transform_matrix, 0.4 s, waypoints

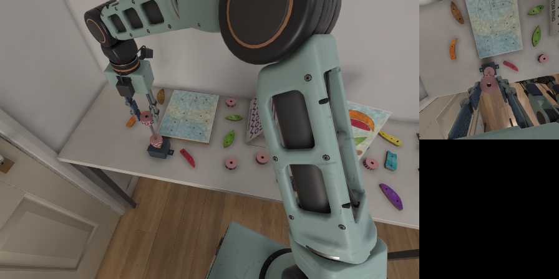R 274 521 224, 0 0 -100, 30 -95 0, 44. Base. Camera -17 165 721, 49 23 -84, 43 -90 0
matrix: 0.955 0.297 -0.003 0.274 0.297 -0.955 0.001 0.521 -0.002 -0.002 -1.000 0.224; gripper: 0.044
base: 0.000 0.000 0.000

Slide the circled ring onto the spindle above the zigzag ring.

matrix: 0.955 0.297 -0.003 0.274 0.297 -0.955 0.002 0.520 -0.002 -0.003 -1.000 0.178; gripper: 0.039
